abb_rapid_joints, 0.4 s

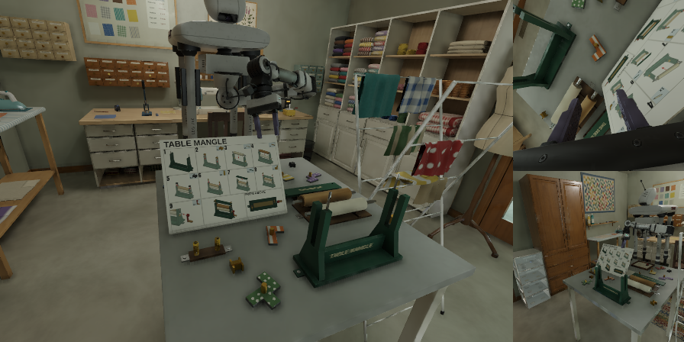R joints -71 98 69 134 92 91 -21, 649 24 293, 41 4 -91, -62 -72 -31, 52. Torso joints 684. Base. Camera 1387 -330 500, -84 37 -39, 38 93 6
MoveAbsJ [-71.3,98.1,68.9,134.3,92.2,90.7,-20.7], vmax, fine, tool0;
g_MoveTo 52.0;
Set_torso [684.3];
Set_base [0.0,0.0,0.0];

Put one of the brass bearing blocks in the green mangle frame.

MoveAbsJ [-75.4,95.6,74.7,130.4,102.1,88.1,-30.0], vmax, fine, tool0;
